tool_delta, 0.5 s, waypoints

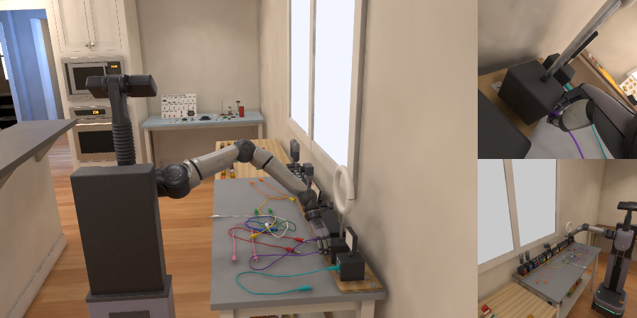R 287 729 1220, 16 99 -3, 12 -5 -99, 8, tips 8 30 104, 18 51 106, 4 50 106, -10 46 103. Base. Camera 1582, -1 29 96, 100 4 0

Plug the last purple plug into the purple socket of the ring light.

R505498504500500499507t500496500i500504500m500504500r500504500 B500500500
